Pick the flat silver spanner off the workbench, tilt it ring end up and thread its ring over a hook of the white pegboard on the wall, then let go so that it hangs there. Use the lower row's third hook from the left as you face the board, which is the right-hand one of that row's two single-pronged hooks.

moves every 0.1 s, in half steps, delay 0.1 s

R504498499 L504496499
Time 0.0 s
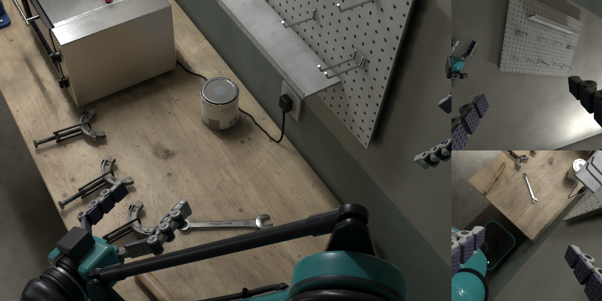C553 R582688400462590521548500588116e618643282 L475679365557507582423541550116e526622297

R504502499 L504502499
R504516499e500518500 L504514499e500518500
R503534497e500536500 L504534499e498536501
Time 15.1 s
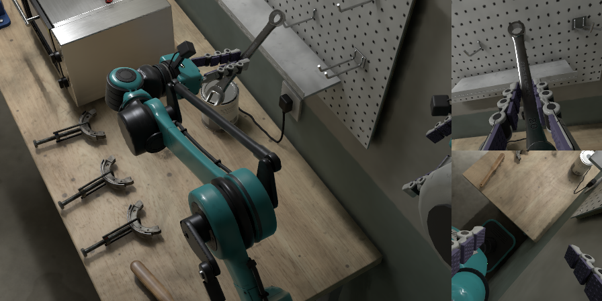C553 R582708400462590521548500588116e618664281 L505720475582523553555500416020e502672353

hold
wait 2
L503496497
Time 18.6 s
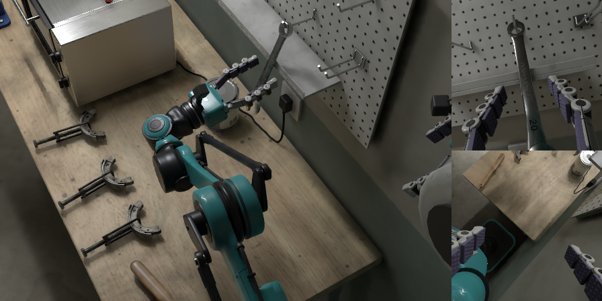C553 R583708400462590521548500588116e618664281 L519740484585478548550500413071e501701372

L491496492
L476496482
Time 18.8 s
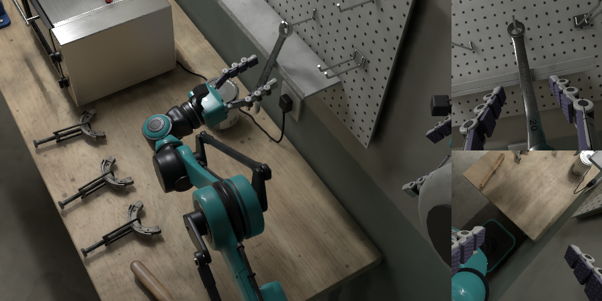C553 R582708400462590521548500588116e618664281 L519739484585478548550500413070e501701372

L448496468
L420496451
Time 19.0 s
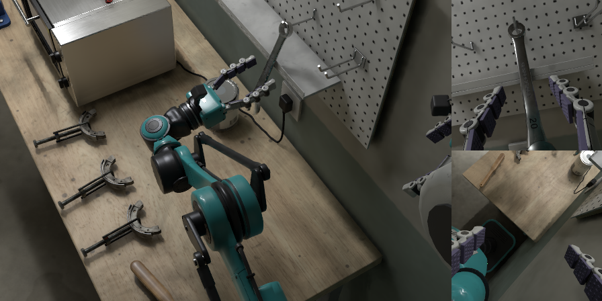C553 R583708400462590521548500588116e618664281 L518739484585478549550500413070e501701371

L398496439
L386498430
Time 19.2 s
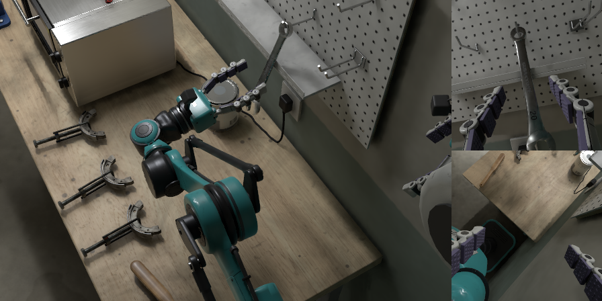C553 R583708400462590521548500588116e618664281 L513739481585478549550500413070e498701370

L394498434
L412498445
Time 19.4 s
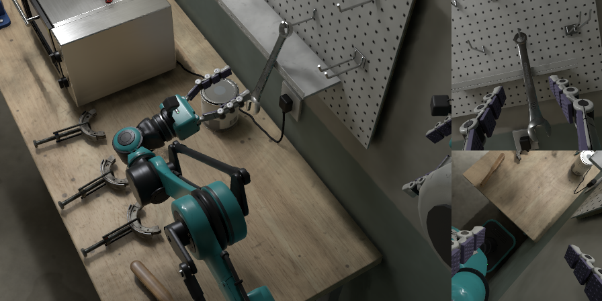C553 R582708400462590521548500588116e618664281 L502740474584478549550500413070e494700368

L440496462
hold
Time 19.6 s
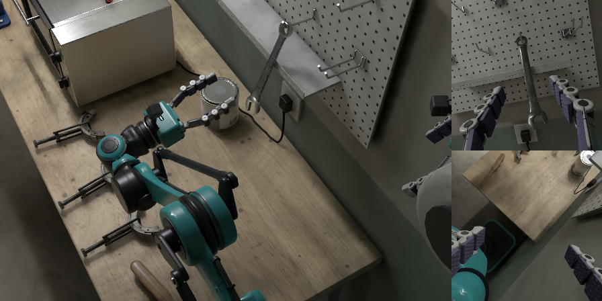C553 R582708400462590521548500588116e618664281 L495740470585478549550500413070e490700365

L486496490
hold
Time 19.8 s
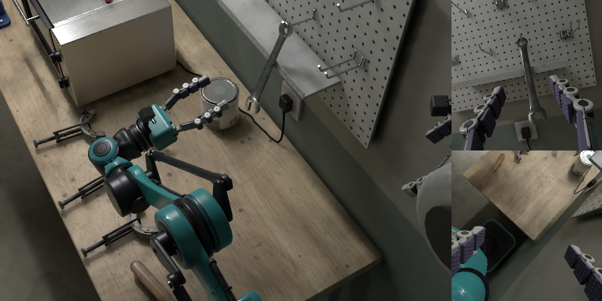C553 R582708400462590521548500588116e618664281 L493740469585478549550500413070e488701364

hold
hold
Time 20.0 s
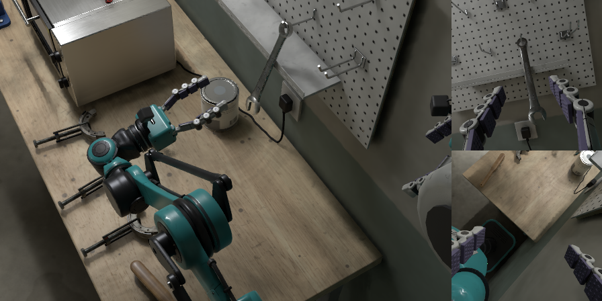C553 R582708400462590521548500588116e618664281 L492740469585478549550500413070e488701364

hold
hold
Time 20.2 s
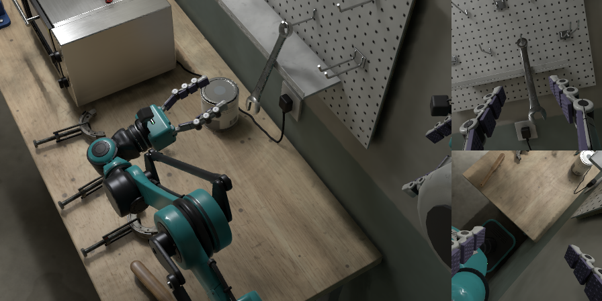C553 R582708400462590521548500588116e618664281 L492740469585478549550500413070e488701364

hold
hold
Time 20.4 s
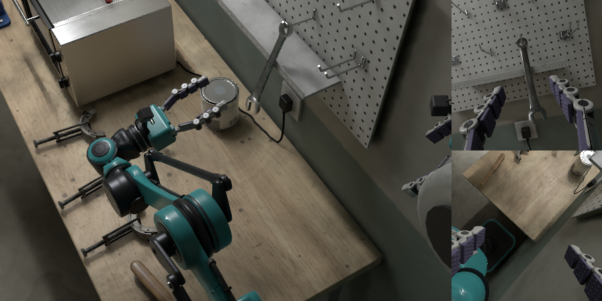C553 R582708400462590521548500588116e618664281 L492740469585478549550500413070e488701364

hold
hold
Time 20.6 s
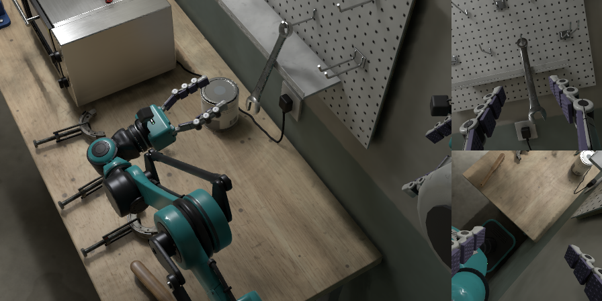C553 R582708400462590521548500588116e618664281 L492740469585478549550500413070e488701364

done
